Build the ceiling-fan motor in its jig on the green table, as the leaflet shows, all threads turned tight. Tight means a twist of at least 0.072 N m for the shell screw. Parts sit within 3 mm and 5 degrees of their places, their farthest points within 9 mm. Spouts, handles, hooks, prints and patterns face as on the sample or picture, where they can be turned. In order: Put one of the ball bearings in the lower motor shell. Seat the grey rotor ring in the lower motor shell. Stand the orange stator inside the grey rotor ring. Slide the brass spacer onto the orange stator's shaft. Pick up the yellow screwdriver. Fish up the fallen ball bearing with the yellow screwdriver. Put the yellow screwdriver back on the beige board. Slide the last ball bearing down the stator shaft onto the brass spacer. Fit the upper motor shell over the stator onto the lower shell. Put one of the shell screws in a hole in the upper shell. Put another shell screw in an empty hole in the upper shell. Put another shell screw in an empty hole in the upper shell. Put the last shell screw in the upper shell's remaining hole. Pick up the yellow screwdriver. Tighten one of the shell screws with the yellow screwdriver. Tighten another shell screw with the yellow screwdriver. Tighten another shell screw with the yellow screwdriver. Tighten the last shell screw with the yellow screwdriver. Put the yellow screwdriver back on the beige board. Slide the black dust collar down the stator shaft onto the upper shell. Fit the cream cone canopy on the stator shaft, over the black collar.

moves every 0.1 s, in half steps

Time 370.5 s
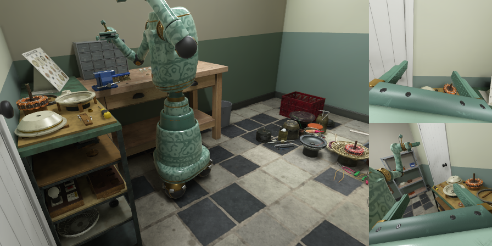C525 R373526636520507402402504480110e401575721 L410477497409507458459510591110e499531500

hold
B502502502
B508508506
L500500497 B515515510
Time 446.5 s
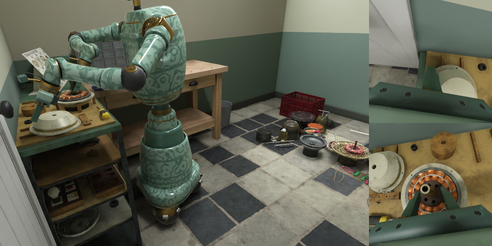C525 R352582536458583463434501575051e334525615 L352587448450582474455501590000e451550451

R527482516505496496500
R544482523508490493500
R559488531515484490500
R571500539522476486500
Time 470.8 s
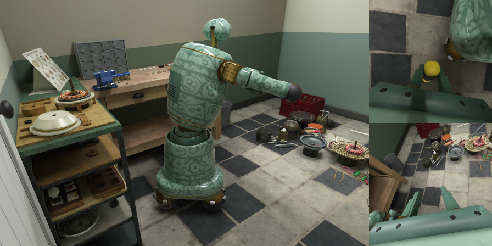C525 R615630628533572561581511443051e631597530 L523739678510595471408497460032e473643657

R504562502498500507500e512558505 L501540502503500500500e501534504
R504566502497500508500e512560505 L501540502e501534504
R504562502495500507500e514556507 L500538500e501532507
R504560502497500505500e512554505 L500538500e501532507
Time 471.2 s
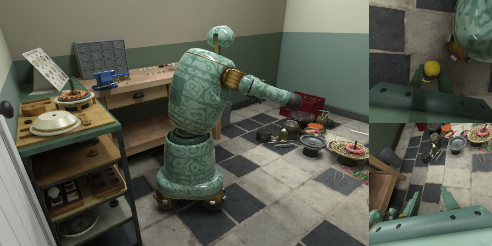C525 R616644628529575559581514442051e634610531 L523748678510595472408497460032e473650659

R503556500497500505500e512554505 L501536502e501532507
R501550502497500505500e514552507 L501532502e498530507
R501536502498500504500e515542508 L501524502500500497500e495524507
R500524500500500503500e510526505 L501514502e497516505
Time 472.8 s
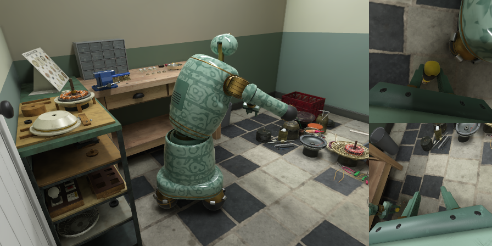C525 R612671637520582554585513449051e636629542 L524756678511595472408499460032e473657661

R470578545489486499500
R470578545490484501500
R472578543490484501500
R470578545489486499500
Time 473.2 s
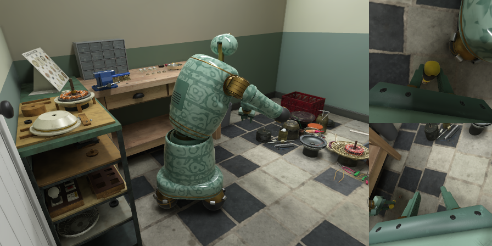C525 R606688647515586549591508458051e632636554 L524756678511595472408499460032e473657661

R470576545489486499500
R472576543490484501500
R472578543490484501500
R472578543489484499500
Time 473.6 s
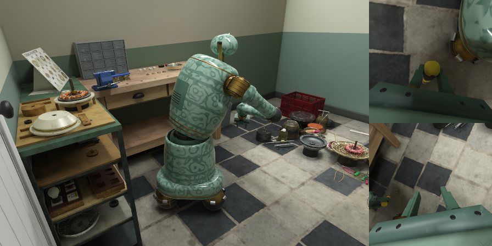C525 R600703655510589544594506467051e626642567 L524756678511595472408499460032e473657661

R470576545489484499500
R472576543490486501500
R472576543490486501500
R472574543490484501500
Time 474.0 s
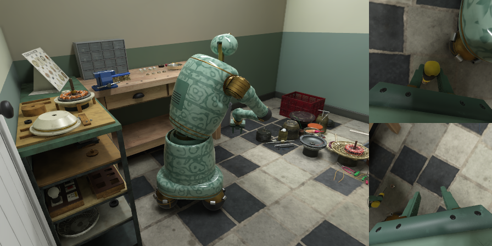C525 R593723666505593536598503479051e617646581 L524756678511595472408499460032e473657661

R473570542492486499500
R478562535492488499500
R484544524494490500500
R489526515497494500500
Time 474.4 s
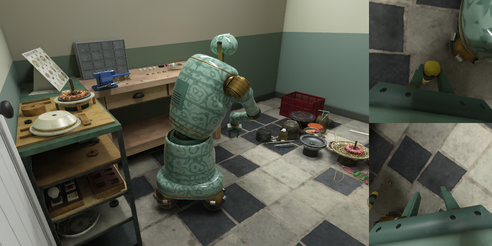C525 R588735673502595531599502488051e604648593 L524756678511595472408499460032e473657661

R494512508
hold
hold
hold
L498504501
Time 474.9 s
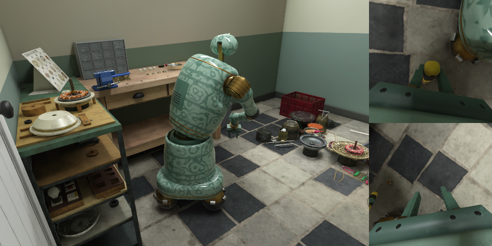C525 R588736674502595531599502488051e602648595 L524756678511595472408499460032e473657661

L495510504499500498500
L492518509
L491526514497498497500
L492532515496498498500
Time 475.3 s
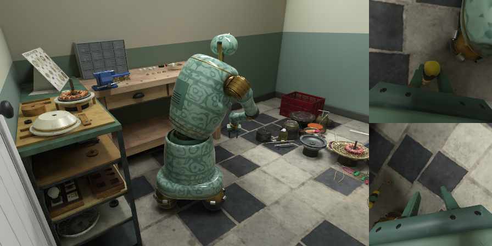C525 R588736674502595531599502488051e602648595 L522759679512595471409499460032e475659663

L489532515496500498500
L489532515496500498500
L489530515496500498500
L489530515496500498500
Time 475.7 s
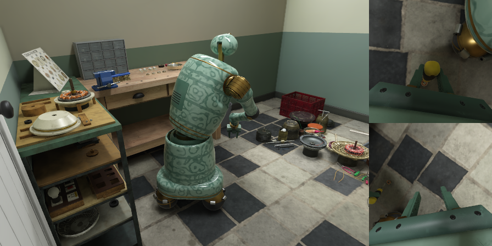C525 R588736674502595531599502488051e602648595 L520767682514593467409499459032e480661668

L491528514497500497500
L492520509499500498500
L495512507
hold
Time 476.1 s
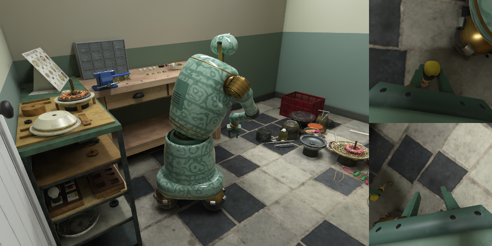C525 R588736674502595531599502488051e602648595 L518772685515592464409499459032e484663671

L498500501
hold
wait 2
L500500500
L500502500
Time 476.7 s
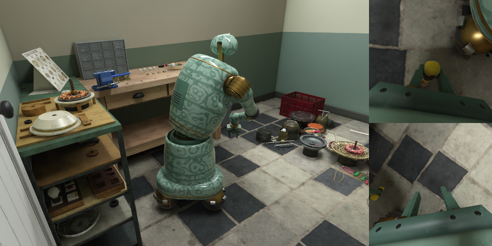C525 R588736674502595531599502488051e602648595 L518773685515592465409499459032e485663671

L500504500
L497504500
L498506501
L498506501499500498500
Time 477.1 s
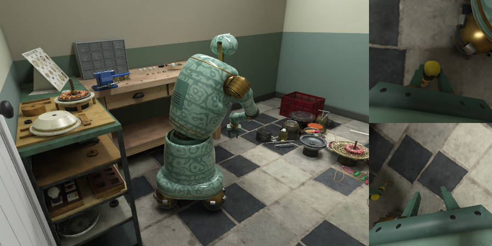C525 R588736674502595531599502488051e602648595 L518774685515592465409499459032e486664672

L498506501
L498506501
L500504500
L500502500
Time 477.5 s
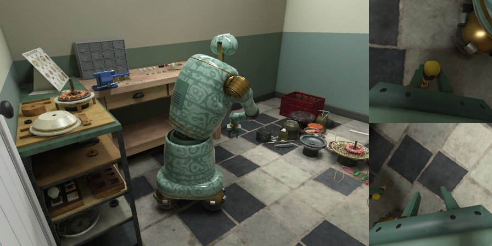C525 R588736674502595531599502488051e602648595 L518776685516592464409500459032e488664673

L498502501
L498502501
L501502502
L500502500
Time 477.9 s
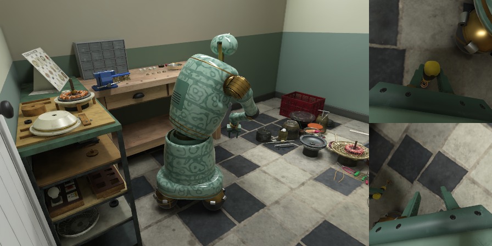C525 R588736674502595531599502488051e602648595 L518777686516592464409500459032e489665673

L500502500
L500502500
L498502501
L498502501
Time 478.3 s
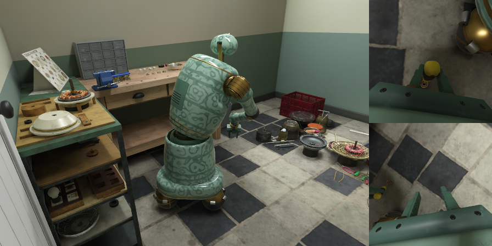C525 R588736674502595531599502488051e602648595 L518777686516592464409500459032e490665673

L500504500
L500498500
hold
L500498500500500500500
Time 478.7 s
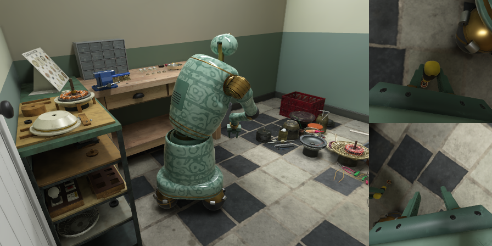C525 R588736674502595531599502488051e602648595 L518777686516592464409500459032e489665673

hold
hold
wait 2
L500496500
hold
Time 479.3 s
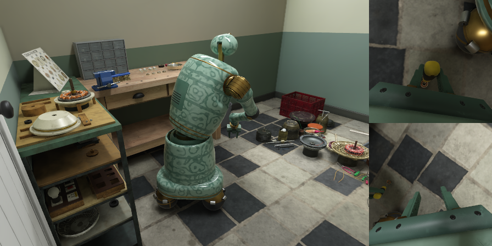C525 R588736674502595531599502488051e602648595 L518777686515592464409499459032e489665673

L498496501
hold
hold
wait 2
B501500500
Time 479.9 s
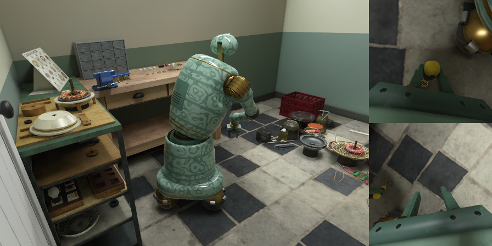C525 R588736674502595531599502488051e602648595 L518777686515592464409499459032e489665673

B503501501
B505502501
B506502501
L500498500500502500500 B508502501
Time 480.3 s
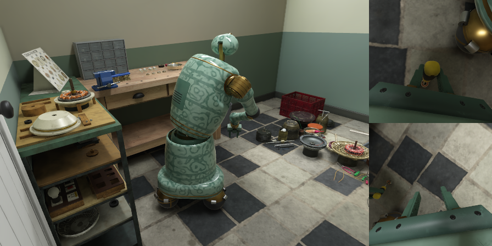C525 R589736676502595531599502488051e603648597 L519777687515592464409499459032e490665675

B509502501
B510503502
B512504502
B514504502
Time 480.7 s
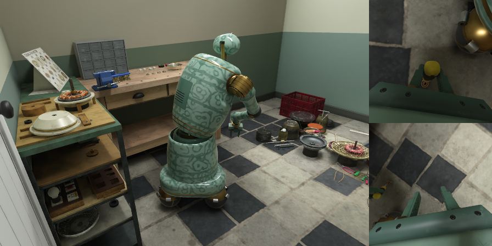C525 R592735679502595531599502489051e607648600 L522777690515592464409499460032e493665678

B515504503
B516504503
B517505503
B518506503
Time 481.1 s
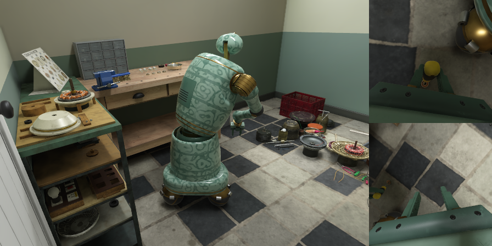C525 R597736685502595531599502490051e612648606 L527777696516592464409499459032e498665682

B519506503
B520506503
B521506504
B522506504
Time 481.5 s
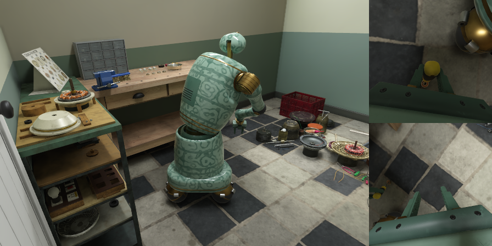C525 R603736693501595531600502491051e619648613 L533777702516592464409499458032e504665688

B522506504
B523507504
B524507504
B525507504
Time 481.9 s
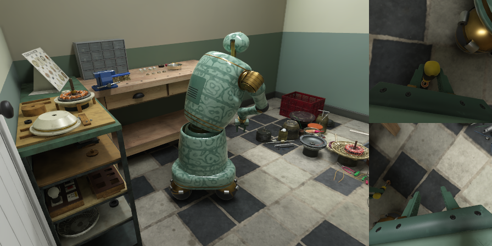C525 R610736701501595531600502492051e626648621 L539777710516592464410499457032e511665695

B525507504
B525508504
B525508504
B525507505
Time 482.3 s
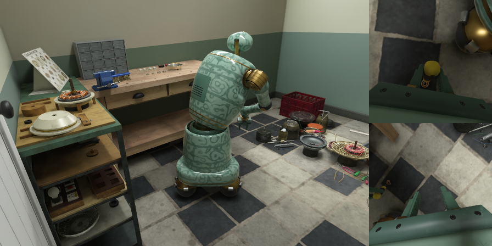C525 R617736710501595531600502493051e634648631 L546777718517592465410499455032e518665703

B525507505
B525508504
B525508504
B525507504
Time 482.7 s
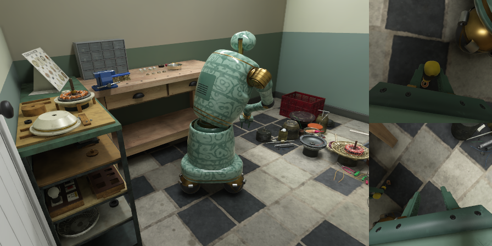C525 R624736719500595531600502495051e642648640 L553777726517592465411499454032e525665711

B525507504
B524507504
B523507504
B523506504
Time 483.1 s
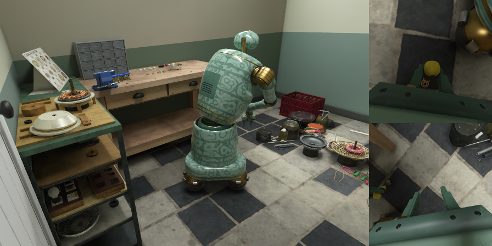C525 R631736728500595531600502496051e650648649 L560777734518592465412499453032e531665719

B522506504
B521506504
B520506503
B520506503
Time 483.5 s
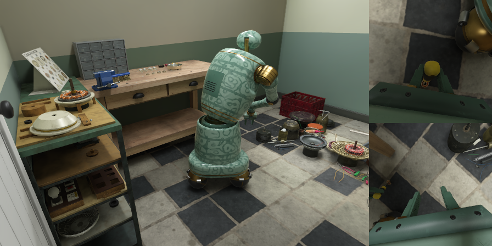C525 R636736735499595531600502497051e657648657 L565777741518592465412499452032e537665725

B519506503
B517505503
B516505503
B515504503
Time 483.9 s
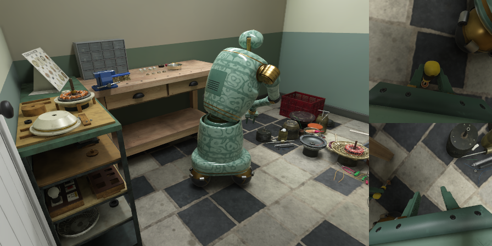C525 R640736741499595531600502498051e662648664 L569777746518592465413499451032e542665731

B513504502
B512503502
B511503502
B509503502
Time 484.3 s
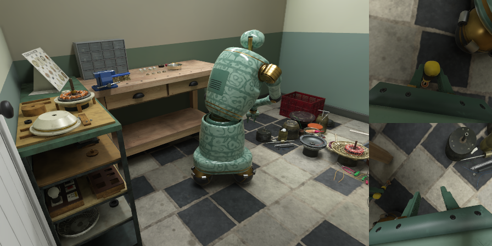C525 R644736746499595531600502498051e666648669 L573777751519592466413499451032e545665735

B508503501
B506502501
B505501501
B503501501
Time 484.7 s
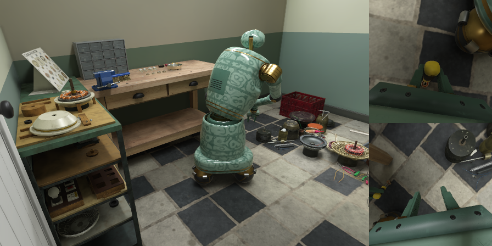C525 R645736748499595531600502499051e668648671 L574777753519592466413499451032e547665737

B502500500
hold
B501500500
B502501501
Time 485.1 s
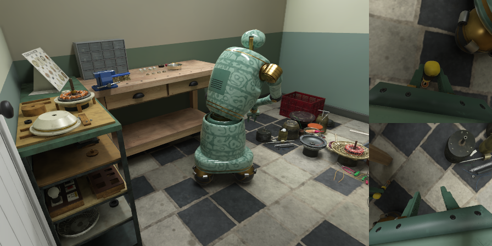C525 R646736749499595531600502499051e668648672 L575777753519592466413499451032e548665737

B503501501
B504501500
B505502500
B505502501
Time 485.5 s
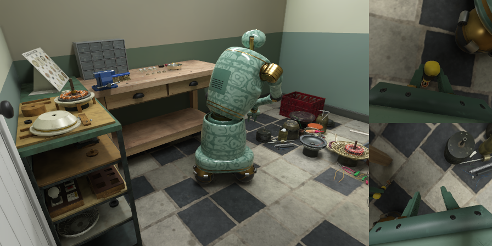C525 R647736750499595531600502499051e669648673 L576777754519592466413499450032e549665739

B506502502
B507502502
B508502501
B509502501
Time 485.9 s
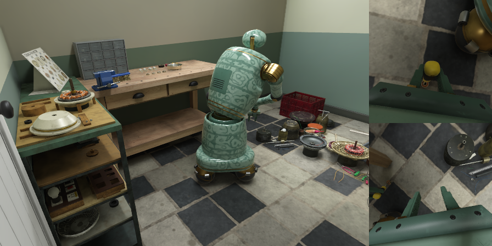C525 R648736753499595531600502499051e671648676 L577777757519592466413499450032e550665741

B509503501
B510503502
B510503502
B510503502
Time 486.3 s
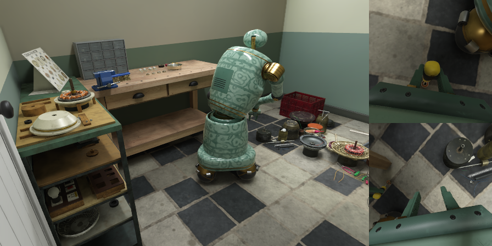C525 R651736756499595531600502500051e674648680 L580777760519592466414499450032e553665744

B510503502
B510503502
B510503501
B510503501
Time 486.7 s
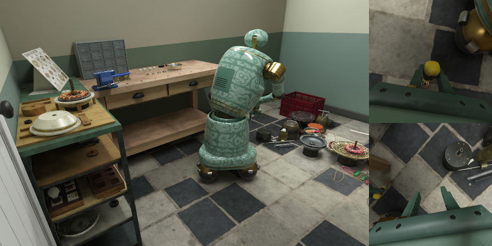C525 R654736761498595531600502500051e677648684 L583777764519592466414499449032e555665748

B510503502
B510502502
B509502502
B508503501
